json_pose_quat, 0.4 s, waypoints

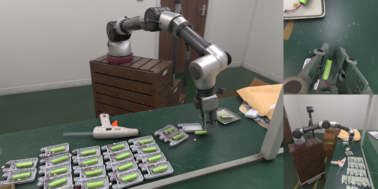R 659 608 47, -14 20 -97, 83 55 0, 19. Camera 1408 686 536, -79 -41 -45, -46 89 0
{"arm": {"position": [0.659, 0.608, 0.047], "rotation": [0.108, -0.470, -0.874, -0.057], "gripper": 0.019}}

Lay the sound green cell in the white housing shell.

{"arm": {"position": [0.658, 0.611, 0.027], "rotation": [0.109, -0.467, -0.876, -0.058]}}
